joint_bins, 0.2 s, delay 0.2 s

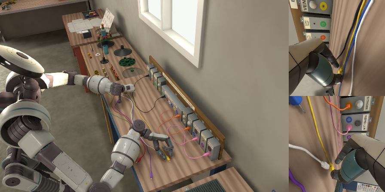R joints 61 41 -47 107 -7 -94 17, 755 -354 29, 7 -77 -63, 100 8 2, 9, tips 22 37 153, 23 80 155, 8 54 93. L joints 68 51 -59 108 0 -94 29, 735 411 21, 1 78 -63, -100 -1 -3, 10, tips 21 -37 153, 24 -80 155, 9 -54 93. Torso joints 461. Base. Camera 375 -1187 1194, 24 76 -61, 93 -35 -7

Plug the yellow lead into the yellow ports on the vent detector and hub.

127 128 128 127 127 129 129 20 128 128 128 128 128 128 128 128 128 129 127 128 125 128 130 127 21 128 128 128 128 128 128 128 128 128 128 128 128 128
